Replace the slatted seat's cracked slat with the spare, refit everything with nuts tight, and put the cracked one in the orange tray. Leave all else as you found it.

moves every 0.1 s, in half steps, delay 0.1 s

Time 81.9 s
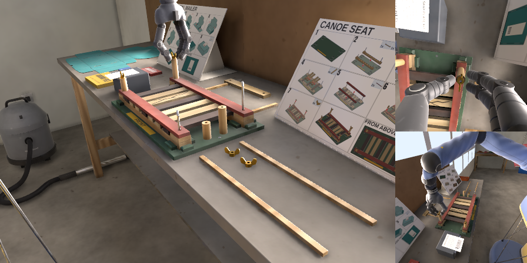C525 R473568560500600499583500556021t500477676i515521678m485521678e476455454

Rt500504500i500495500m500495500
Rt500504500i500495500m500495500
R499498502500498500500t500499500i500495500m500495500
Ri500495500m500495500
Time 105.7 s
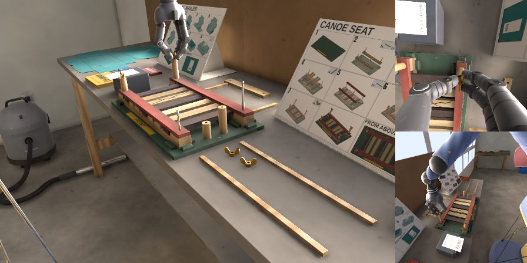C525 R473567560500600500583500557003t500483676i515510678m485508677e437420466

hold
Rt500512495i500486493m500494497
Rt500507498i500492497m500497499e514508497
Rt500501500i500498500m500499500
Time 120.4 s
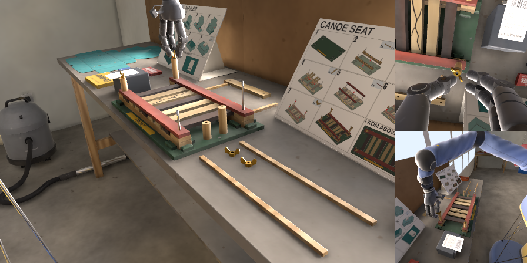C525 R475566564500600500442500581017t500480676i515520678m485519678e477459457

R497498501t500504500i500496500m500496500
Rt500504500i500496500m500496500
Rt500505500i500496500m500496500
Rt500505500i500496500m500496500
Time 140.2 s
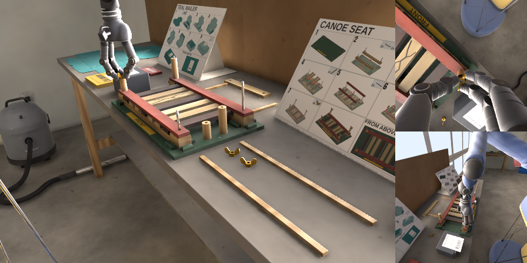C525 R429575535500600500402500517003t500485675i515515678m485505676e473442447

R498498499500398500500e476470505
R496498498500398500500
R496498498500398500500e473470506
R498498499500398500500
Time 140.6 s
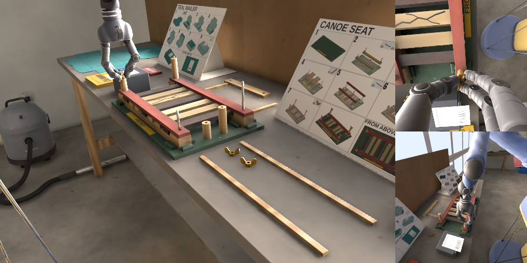C525 R429575535500600500415500447003t500485675i515515678m485505676e468435447

R498498499500398500500
R498498499500398500500i500484493m500493497e471470507
R498498499500398500500
R498496499500398500500
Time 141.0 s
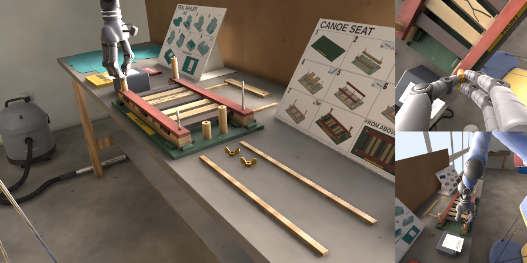C525 R429575535500600500473500404003t500485675i515515678m485506676e462429449

R498498499500398500500e468470508
R498498499500398500500
R498496499500396500500
R498498499502394501500e464472508
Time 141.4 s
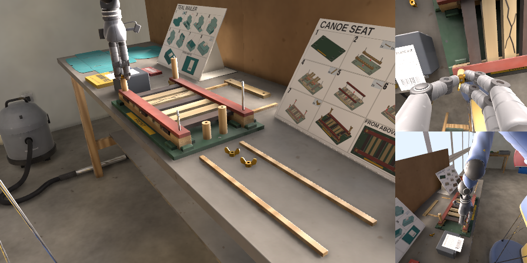C525 R429575535500600500545500411003t500485675i515515678m485506676e455422450

R498498499502394501500
R498496499500392500500
R497498501500394500500e460474513
R497496501502394501500
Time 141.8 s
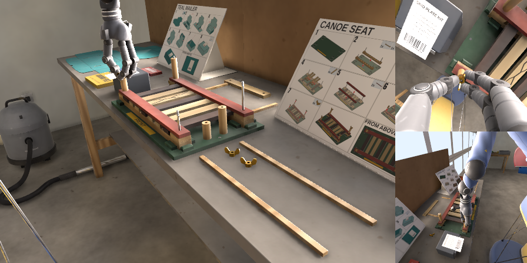C525 R429575535500600499595500467003t500485675i515515678m485506676e446416452

R497496501502392501500i500483493m500494498
R497498501502392501500e454476515
R497498501500392500500
R497496501500404500500
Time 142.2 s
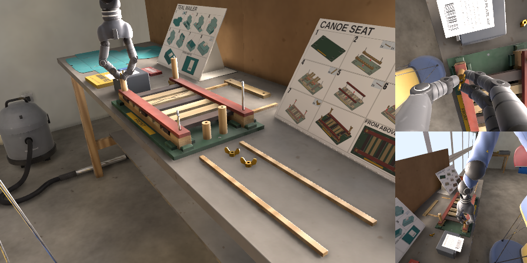C525 R429575535500600500590500543003t500485675i515515678m485506677e436410455

R497498501500440500500
R498498499502478501500
hold
hold
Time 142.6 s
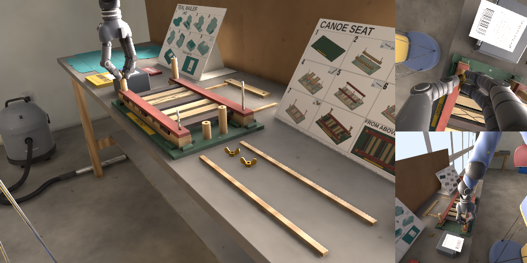C525 R429575535500600500569500572003t500485675i515515678m485507677e433409456

Rt500511496i500488495m500495498
Rt500503499i500496499m500498500
Rt500499500i500501500m500501500
Rt500498500i500502500m500502500
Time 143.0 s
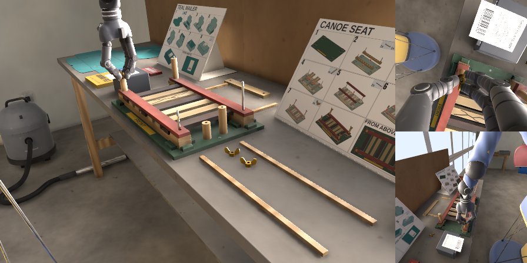C525 R429575535500600500570500572005t500484676i515515678m485507677e433409456

R497498501t500497500i500503500m500503500
R497498501500506500500t500496500i500504500m500505500
R497498501500540500500t500487500i500513500m500519500
R497498501498578499500t500486501i500513500m500521501
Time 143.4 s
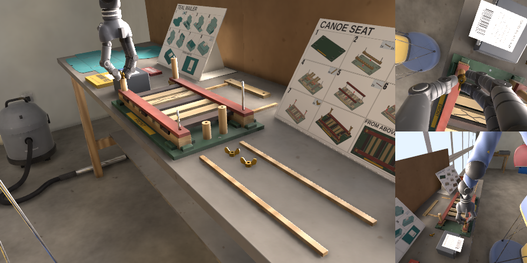C525 R429575535500600500573500569013t500480676i515519678m485512677e435410455

R500498500498598499500e543524492
R498498499500602500500i500505500
R498498499501602498500t500498500m500504500
R496498500499600497500m500502500e540528493
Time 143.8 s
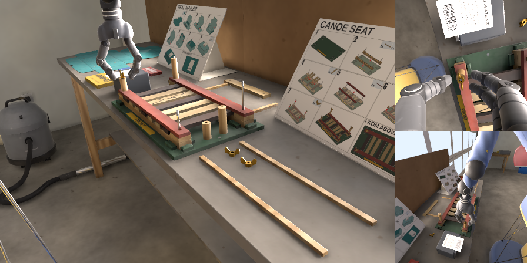C525 R429575535499600500600500506041t500467677i515531678m485531678e445415452

R497498501498600499500
R496500500498602499500e539530495
R497500501500602500500
R497498501499602497500
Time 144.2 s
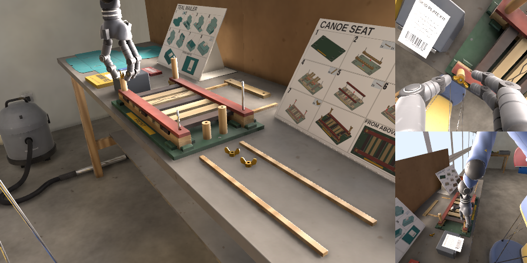C525 R429575535500600500578500438043t500467677i515532678m485532678e453420450

R497498501498602499500e535532495
R497498501498602499500
R497498501501602498500
R497498503501602498500e534534497
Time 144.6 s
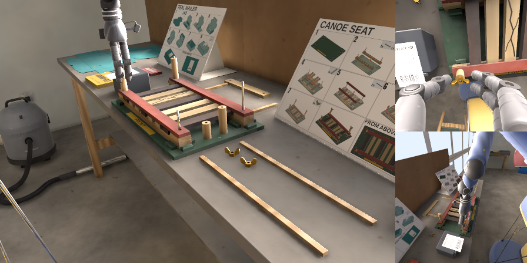C525 R429575535500600500516500401043t500467677i515532678m485532678e460427449

R497498501498604499500
R497498501498596499500
R497500501498560499500e517522501
R497500501500522500500
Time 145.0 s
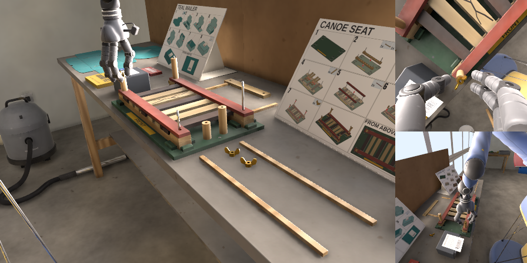C525 R429575535500600500454500411043t500467677i515532678m485532678e465432448

hold
hold
R497498501500542500500t500504500i500496500m500495500
R497498501498584499500t500505500i500495500e522528499
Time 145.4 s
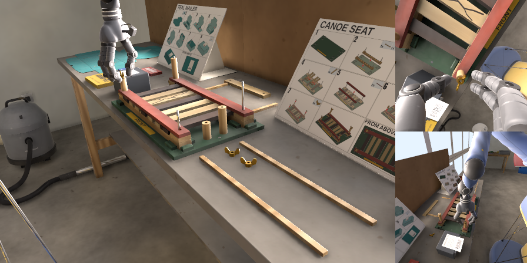C525 R429575535500600500443500418042t500467677i515532678m485532678e467434447

R498498499498602499500t500505500i500495500m500495500
R496498500499600497500t500505500i500495500m500495500
R496498500501572498500t500505500i500495500m500495500e514524502
R497500501500532500500t500505500i500495500m500495500
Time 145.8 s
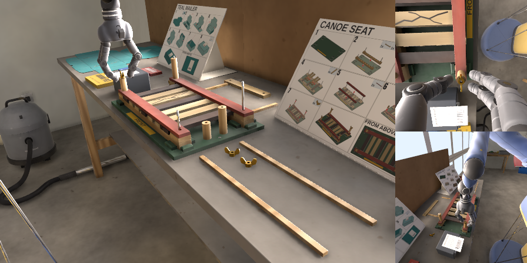C525 R429575535500600500403500474030t500473677i515526678m485525678e471439447

Rt500505500i500495500m500495500
R497498501t500505500i500495500m500495500
Rt500505500i500495500m500495500
Rt500505500i500495500m500495500
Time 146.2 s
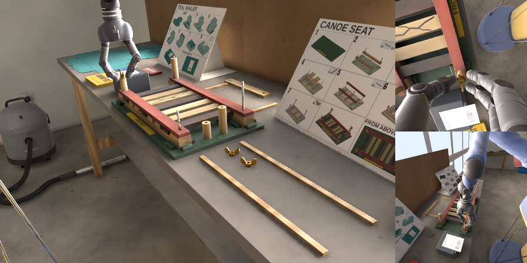C525 R429575535500600500402500481017t500480677i515520678m485519678e472440447

Rt500505500i500495500m500495500
Rt500501500i500495500m500495500
Ri500495500m500499500
Rt500499499i500495500
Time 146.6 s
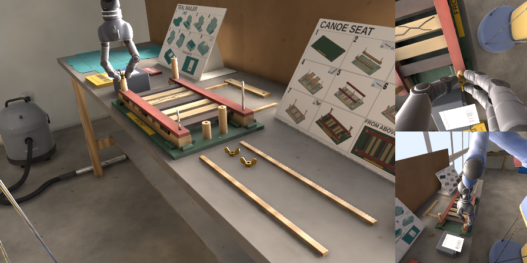C525 R429575535500600500402500480010t500482677i515514678m485516679e471439447

Ri500495500m500500499
Rt500502499i500499499m500497498
R497498501500472500500t500510497i500495497m500491497
R497498501500430500500t500514495i500492496m500488496
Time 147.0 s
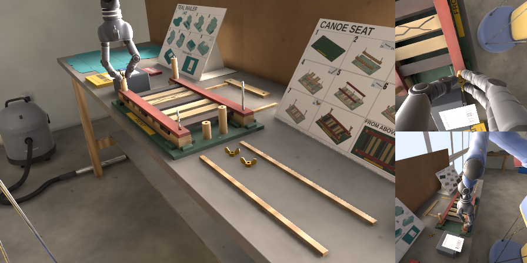C525 R429575535500600500402500480009t500482676i515509678m485516678e471439447

R496496500500402500500i500493497e475470507
R496496500500396500500t500513495i500492497
R496496500500396500500t500515494i500490496m500489496e472468505
R497498501502396501500t500516493i500489495m500488495
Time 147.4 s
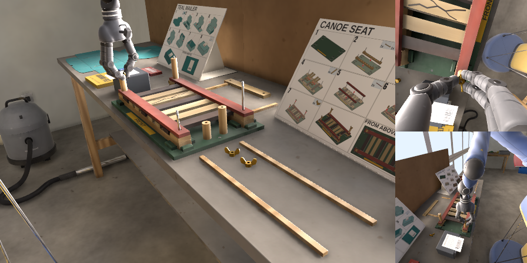C525 R429575535500600500430500428004t500484676i515509677m485513678e467434448

R496498500502396501500t500517492i500488494m500487494e470468504
R496498498500396500500
R496496498500394500500
R498496499500396500500i500489495m500487495e472474505
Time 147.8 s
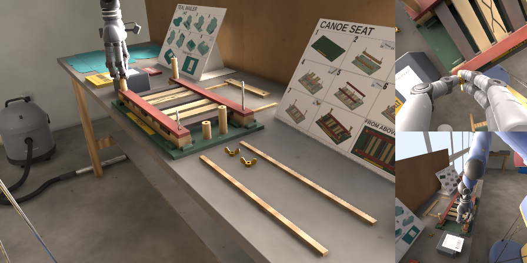C525 R429575535500600500498500400003t500485676i515508676m485513677e460427449

R498498499502396501500e466470507
R496496498501398503500
R498496499499396502500
R498498499500396500500e460474511
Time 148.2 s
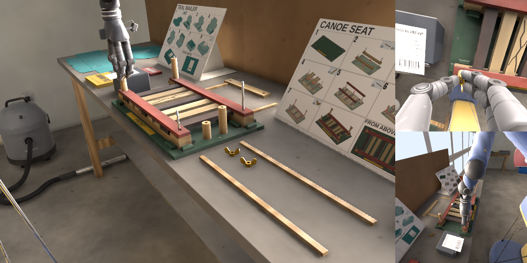C525 R429575535500600500567500425003t500485676i515508676m485513678e453421450

R498496499500394500500
R497496497500396500500
R499496497502396501500e460476511
R499496497502396501500
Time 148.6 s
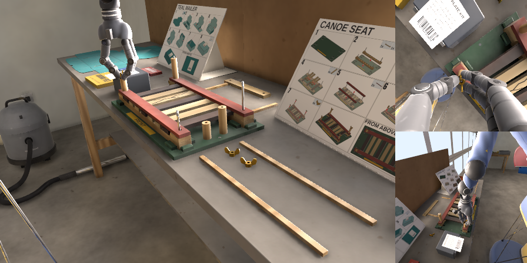C525 R429575535500600500600500491003t500485676i515508676m485513678e445415453

R499496497500394500500
R499498497500396500500e456482516
R499496497499424502500
R499496497500466500500
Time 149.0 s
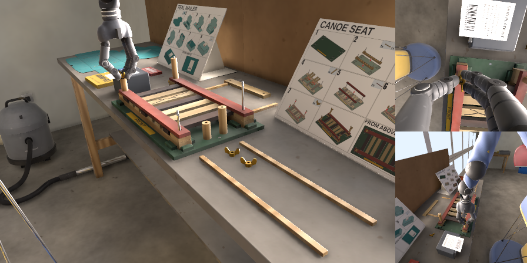C525 R429575535500600500574500567003t500485676i515508677m485513678e433409456

R501498498500492500500
hold
hold
hold
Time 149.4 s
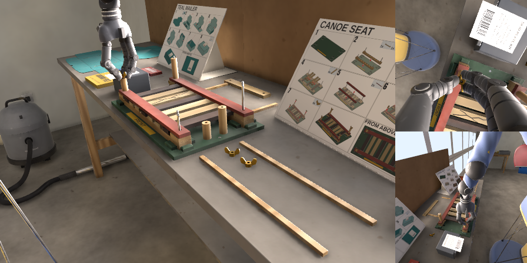C525 R429575535500600500568500573003t500485676i515508677m485513678e433409456

Rt500512495i500492497m500491497
Rt500504499i500498499m500497499
Rt500499500i500501500m500501500
Rt500498500i500502500m500502500
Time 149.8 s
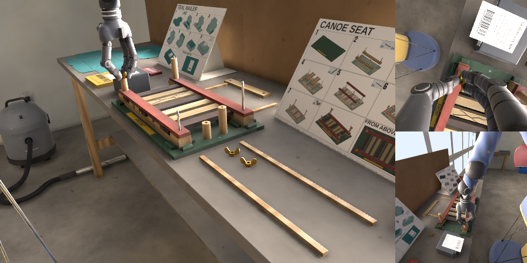C525 R429575535500600500568500573004t500484676i515509677m485514678e433409456

Rt500497500i500503500m500503500
R498498499500508500500t500496500i500505500m500505500
R497498501500544500500t500487500i500517501m500513500
R497498501500584500500t500486500i500519501m500515500
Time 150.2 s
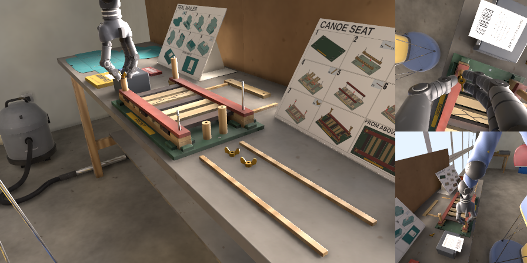C525 R429575535500600500572500569013t500480676i515513677m485518678e433409455

R498498499498604499500i500515501e546526489
R498498499498606499500i500508500
R496498500499608497500
R496498500501606498500e545530491
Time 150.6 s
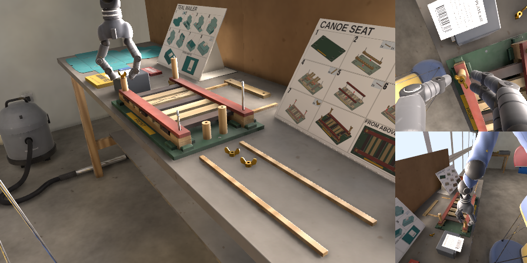C525 R429575535500600500600500494042t500467676i515531678m485531678e445415452

R497498501501608498500
R497498501498606499500e542532494
R497498501498606499500
R497500501500604500500e537532494
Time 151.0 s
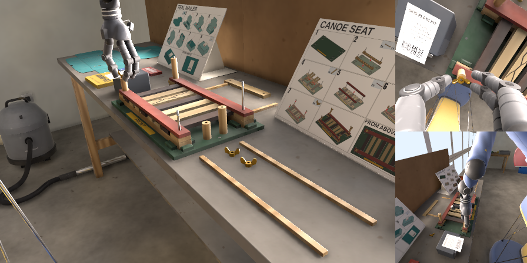C525 R429575535500600500574500432042t500467676i515532678m485532678e451419450

R497498501500602500500
R497498501498602499500
R497498501498602499500e533534499
R497500501499602497500
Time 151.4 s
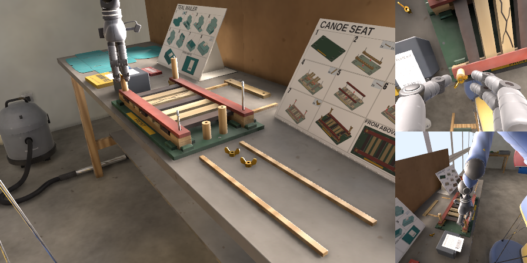C525 R429575535500600500508500400042t500467676i515532678m485532678e459426449

R497498501499602497500
R496498500498600499500e529536497
R497498501500602500500
R497498501501602498500e528534497
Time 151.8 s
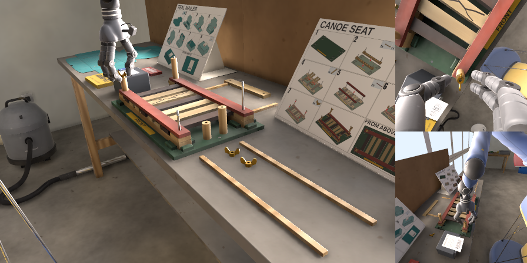C525 R429575535500600500432500426042t500467676i515532678m485532678e467434447

R497498501498602499500
R496498500498602499500e523534501
R497500501498602499500
R497498501499600497500e522532501
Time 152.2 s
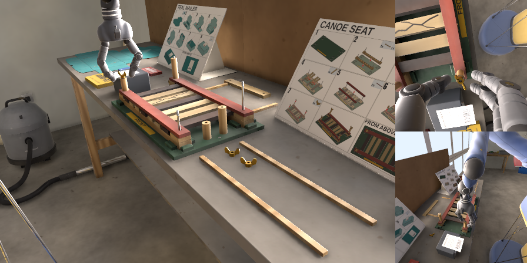C525 R429575535500600500400500492042t500467676i515532678m485532678e473441447

R497498501500600500500
R496498500500602500500e520532498
R497500501498604499500
R497498503498602499500
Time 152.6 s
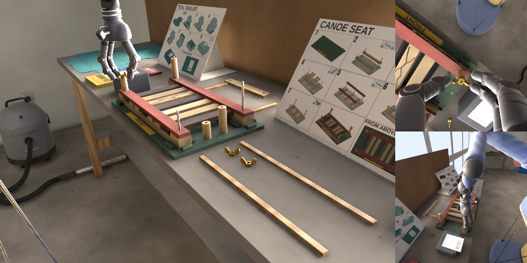C525 R429575535500600500421500561042t500467676i515532678m485532678e477447446

R497498501498600499500e518532499
R498498499501600498500
R497498501501570498500
R496500500500530500500
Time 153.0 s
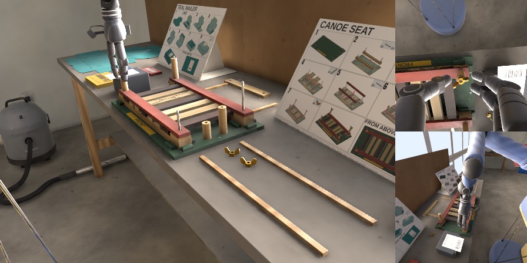C525 R429575535500600500474500596042t500467676i515532678m485532678e480453446

hold
R497498501
hold
hold
R497498501500540500500t500505500i500495500m500495500e504510502
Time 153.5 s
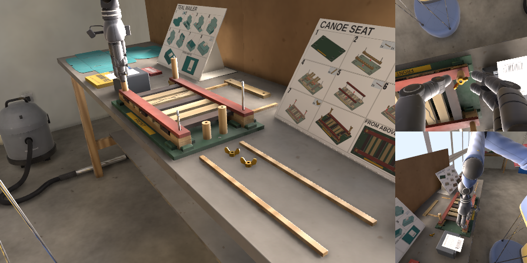C525 R429575535500600500476500597042t500467676i515532678m485532678e480454446

R497498501498582499500
R498498499498600499500i500495500m500495500
R497498501500600500500t500505500i500495500m500495500e516532498
R497498501501574498500i500495500m500495500
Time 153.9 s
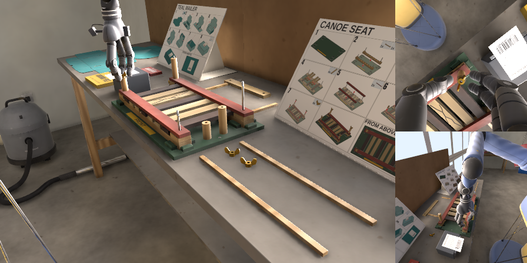C525 R429575535500600500539500592031t500473676i515526678m485526678e483459446

R496498500501536498500t500504500i500495500m500495500
Rt500504500i500495500m500495500
Rt500504500i500495500m500495500
Rt500504500i500495500m500495500
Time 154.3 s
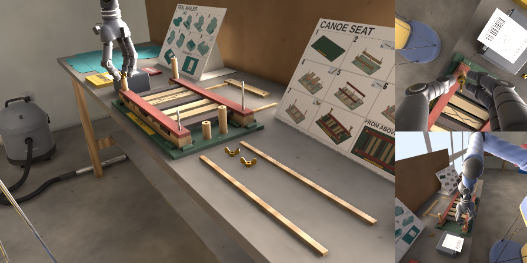C525 R429575535500600500553499585021t500477676i515521678m485521678e483460446

Rt500504500i500495500m500495500
Rt500504500i500495500m500495500
Rt500504500i500495500m500494500
Rt500504500i500495500m500494500
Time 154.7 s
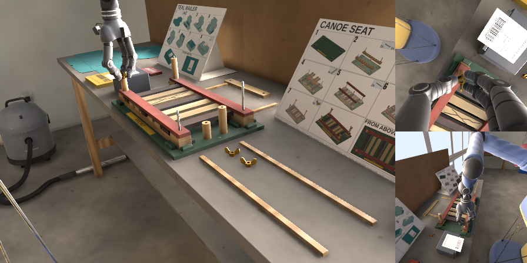C525 R429575535500600500553500585010t500482676i515515678m485515678e483460446

Rt500499500i500495500m500494500
Rt500501500i500499500m500497500
Rt500508497i500495497m500494497
R497500501498476499500t500516494i500490495m500490495
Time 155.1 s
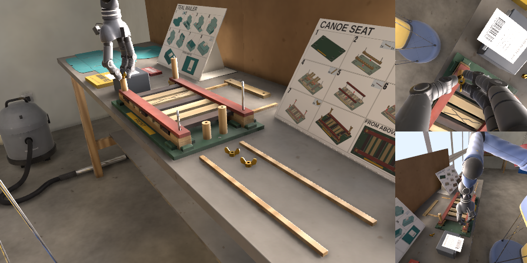C525 R429575535500600500553499585006t500483677i515512678m485511679e483460446

R497498501500436500500t500520491i500486494m500486493e493486501
R497498501500408500500i500486494
R497498501500398500500i500486494e488472497
R497496501500396500500
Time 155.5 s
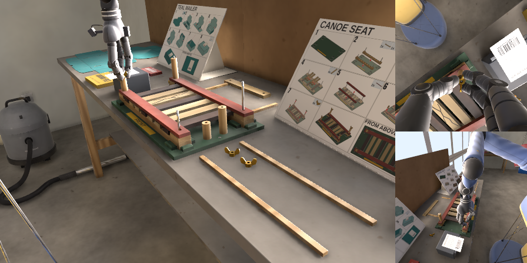C525 R429575535501600500499500600003t500485676i515512678m485510678e481455446

R497496501499396502500e488472497
R497498501500398500500
R497498501500400500500e485470500
R497496501500398500500
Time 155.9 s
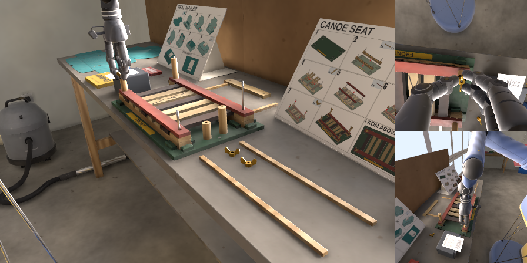C525 R429575535500600500439500579003t500485676i515511678m485510678e479451446

R496496500500398500500e482470501
R496498500500398500500
R496496500500398500500e483470499
R497496501499398502500
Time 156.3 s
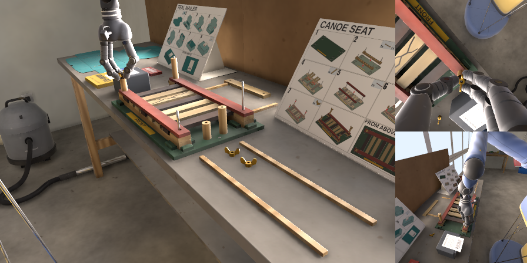C525 R429575535500600500402501518003t500484676i515511678m485510678e475444447

R497498501499398502500e477468503
R496498500502398501500
R496496500502396501500
R496496500500398500500e476472505
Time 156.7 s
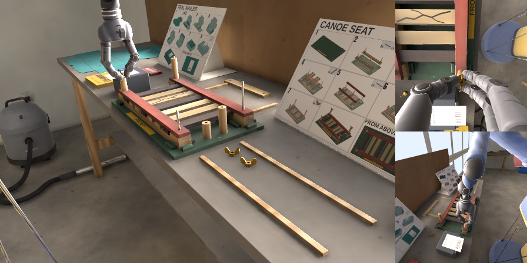C525 R429575535500600500421500439003t500485676i515511678m485510678e469436447

R497498501500398500500
R497498501500398500500e472468505
R498498499502400501500
R496498498502400501500e472472505
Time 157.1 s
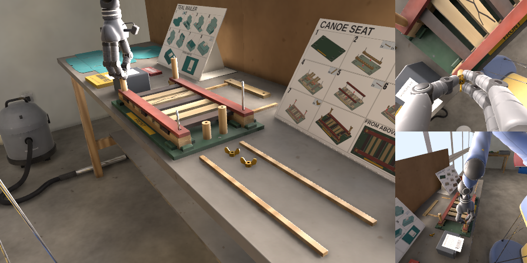C525 R429575535500600500482500402003t500485676i515511678m485510678e463429448

R496498498500398500500
R498498499500396500500e466470509
R498498499500396500500
R496498498499394502500
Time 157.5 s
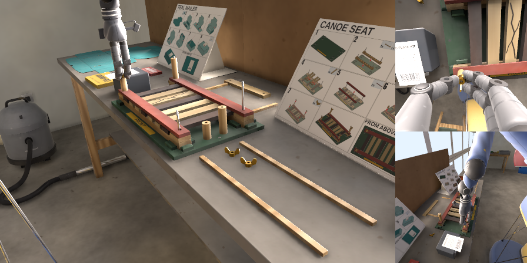C525 R429575535500600500553500415003t500485676i515511677m485510678e455422450

R499498497499394502500e464474508
R499498497502394501500
R497496497502392501500
R499496497500392500500e460474513
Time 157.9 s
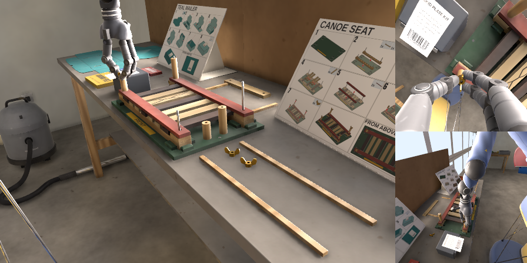C525 R429575535500600500597500476003t500485676i515511677m485510678e447416451

R498498499500392500500
R498498499500394500500e454476515
R499496497500394500500
R499496497500404500500
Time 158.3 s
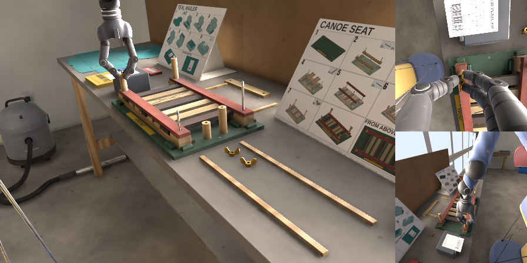C525 R429575535500600500586500551003t500485676i515511678m485510678e437411454

R499498497500440500500
hold
hold
Rt500518492m500488495
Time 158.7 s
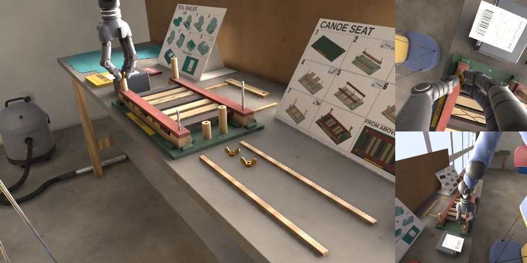C525 R429575535500600500570500572003t500485676i515511678m485510678e434409455

Rt500509497i500493498m500494498
R500498500500500500500t500499500i500501500m500501500
Rt500498500i500502500m500501500
Rt500498500i500503500m500503500
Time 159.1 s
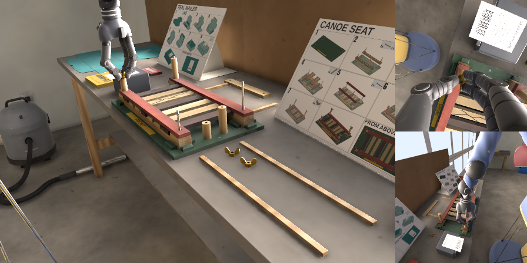C525 R429575535500600500569500572007t500482677i515513678m485511678e434409455

R498498499t500497500i500504500m500504500
R498498499500508500500t500492500i500509500m500511500
R497498501500544500500t500483500i500517500m500519500e518510499
R497498501498582499500t500488500
